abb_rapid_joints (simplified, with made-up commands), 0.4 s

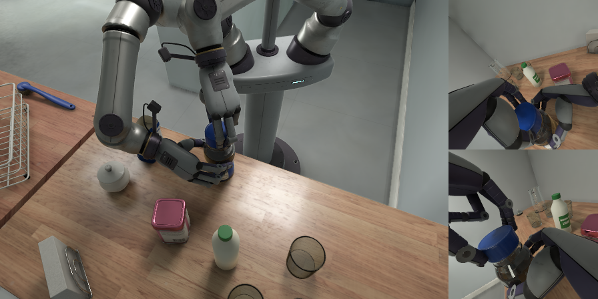R joints 26 44 72 46 73 -46, 511 -282 86, -35 77 -53, 92 38 -6, 68, tips 17 6 137, 26 92 138, 6 89 138, -15 85 134. L joints -60 71 48 -48 72 84, 505 -276 173, 1 0 -100, -98 -20 -1, 55, tips 16 -17 137, 26 -88 138, 6 -88 138, -11 -28 71. Camera 928 -320 654, -61 8 -79, 16 99 -2
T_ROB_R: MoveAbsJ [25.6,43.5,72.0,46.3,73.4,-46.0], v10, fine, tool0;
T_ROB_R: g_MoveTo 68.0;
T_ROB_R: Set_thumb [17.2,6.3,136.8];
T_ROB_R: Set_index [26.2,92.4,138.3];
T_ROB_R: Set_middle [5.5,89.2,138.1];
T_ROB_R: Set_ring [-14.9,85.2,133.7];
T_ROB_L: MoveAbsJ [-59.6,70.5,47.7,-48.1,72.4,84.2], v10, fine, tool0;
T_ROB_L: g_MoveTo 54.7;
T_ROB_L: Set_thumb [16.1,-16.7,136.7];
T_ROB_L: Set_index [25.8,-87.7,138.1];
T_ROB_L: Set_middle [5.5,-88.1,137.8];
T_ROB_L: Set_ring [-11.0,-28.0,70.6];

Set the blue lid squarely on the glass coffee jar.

T_ROB_R: MoveAbsJ [25.5,43.5,71.9,46.3,73.4,-45.9], v10, fine, tool0;
T_ROB_R: g_MoveTo 53.1;
T_ROB_R: Set_thumb [19.8,49.2,128.9];
T_ROB_R: Set_index [24.2,65.2,134.2];
T_ROB_R: Set_middle [5.5,72.5,134.0];
T_ROB_R: Set_ring [-14.1,80.4,133.0];
T_ROB_L: MoveAbsJ [-59.4,70.4,49.9,-48.5,71.1,85.7], v30, fine, tool0;
T_ROB_L: g_MoveTo 39.8;
T_ROB_L: Set_thumb [19.6,-57.6,124.7];
T_ROB_L: Set_index [23.9,-66.2,134.1];
T_ROB_L: Set_middle [5.5,-66.3,131.4];
T_ROB_L: Set_ring [-10.9,-27.7,71.0];
